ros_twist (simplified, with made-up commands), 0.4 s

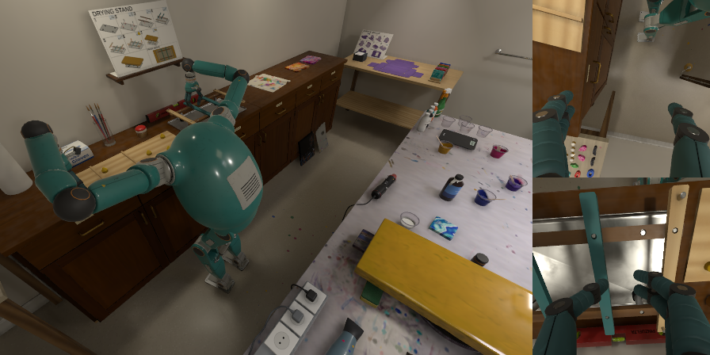R 415 -401 279, 3 0 -100, 20 98 1, 34, tips 0 -26 146, 12 25 146, -12 25 147. L 276 424 343, 1 0 -100, -100 0 -1, 126, tips 0 75 145, 12 -74 146, -12 -74 147. Base. Camera -670 686 1007, 35 -65 -67, -88 -48 0

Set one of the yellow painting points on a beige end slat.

right_twist: {linear: {x: 0.039, y: 0.229, z: -0.002}, angular: {x: 0.00, y: 0.00, z: 0.00}}
right_gripper: {position: 0.034}
right_thumb: {thumb_x: 0.000, thumb_y: 0.000, thumb_z: 0.000}
right_index: {index_x: 0.000, index_y: 0.000, index_z: 0.000}
right_middle: {middle_x: 0.000, middle_y: 0.000, middle_z: 0.000}
left_twist: {linear: {x: 0.000, y: 0.000, z: 0.000}, angular: {x: 0.00, y: 0.00, z: 0.00}}
left_gripper: {position: 0.126}
left_thumb: {thumb_x: 0.000, thumb_y: 0.000, thumb_z: 0.000}
left_index: {index_x: 0.000, index_y: 0.000, index_z: 0.000}
left_middle: {middle_x: 0.000, middle_y: 0.000, middle_z: 0.000}
cmd_vel: {linear: {x: 0.000, y: 0.000}, angular: {z: 0.000}}
